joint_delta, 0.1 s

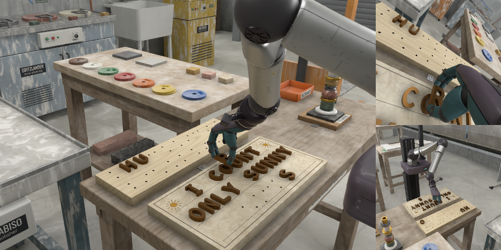R joints -43 66 -51 114 136 37 -98, 543 14 72, 0 0 -100, 100 -6 0, 41, tips 15 18 125, 23 73 125, 6 75 125, -10 41 57, -22 41 52. Torso joints 766. Base. Camera -52 713 601, 66 -62 -43, -68 -73 1

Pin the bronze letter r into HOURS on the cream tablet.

R479511476607561589431485t501511498i499494499m500494499r499500500l500500500 B500500500
